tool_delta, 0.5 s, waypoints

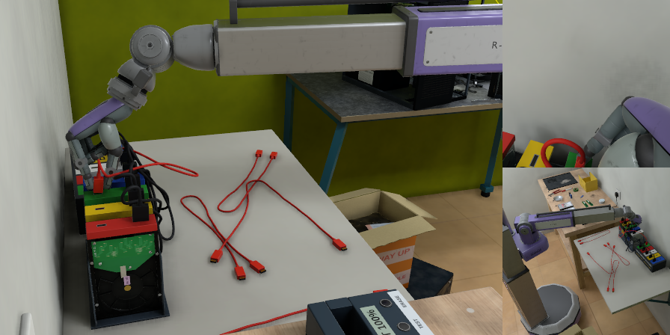R -239 420 819, 11 93 -36, -99 7 -12, 0, tips 10 34 123, 17 57 121, 7 33 70, -8 29 64, -17 31 56. Base. Camera 604, 1 43 90, 100 -2 0

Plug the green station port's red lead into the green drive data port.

R502500495500500500500t509527488i503482493m500500501r499500498l501500500 B500500500
